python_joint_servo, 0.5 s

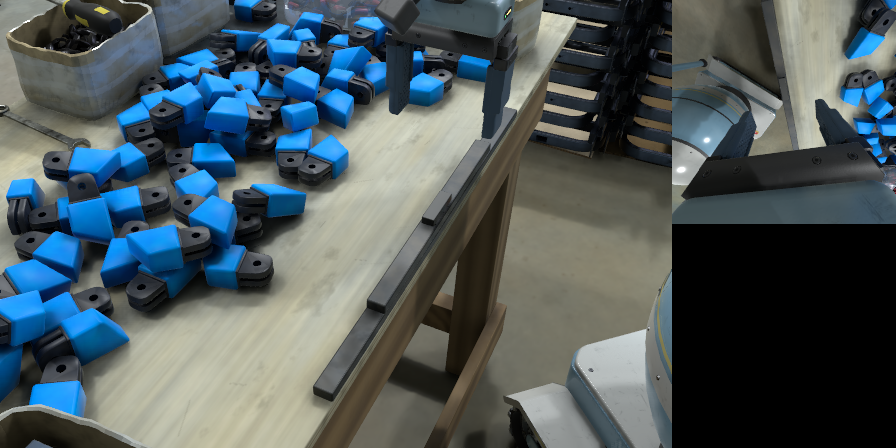R joints -90 23 2 119 -2 39 139, 145 540 152, 0 0 -100, 71 70 0, 84. Camera -424 818 541, 73 -21 -65, -30 -95 -2
arm.servo_j([-1.565, 0.393, 0.042, 2.073, -0.029, 0.678, 2.418])
arm.gripper.move(0.084)

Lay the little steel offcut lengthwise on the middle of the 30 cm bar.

arm.servo_j([-1.564, 0.384, 0.042, 2.068, -0.028, 0.693, 2.418])
arm.gripper.move(0.094)
